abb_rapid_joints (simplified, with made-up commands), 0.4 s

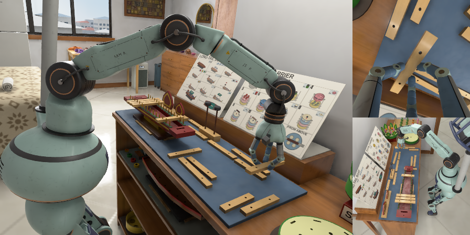R joints 37 52 62 5 60 -129, 509 -392 93, 1 -1 -100, 0 100 -1, 28, tips 0 -24 147, 18 11 148, -18 12 147. Torso joints 289. Base. Camera -144 -860 501, 49 80 -34, 86 -50 7
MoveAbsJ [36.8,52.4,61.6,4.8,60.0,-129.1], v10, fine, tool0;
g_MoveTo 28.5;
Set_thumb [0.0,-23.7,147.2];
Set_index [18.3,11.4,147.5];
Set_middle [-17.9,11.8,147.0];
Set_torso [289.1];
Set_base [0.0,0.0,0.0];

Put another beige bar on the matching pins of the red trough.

MoveAbsJ [30.9,39.7,81.1,4.4,53.3,-123.5], v300, fine, tool0;
g_MoveTo 13.5;
Set_thumb [0.0,-13.7,143.3];
Set_index [14.8,3.9,145.3];
Set_middle [-15.8,7.0,145.7];
